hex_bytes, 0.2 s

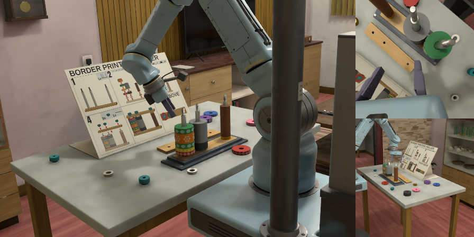R -36 350 1193, 48 88 1, 4 -1 -100, 69. Base. Camera 489, -2 30 96, 100 5 0

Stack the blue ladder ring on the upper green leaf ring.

8345CB86E71A7559AD0A4800800800
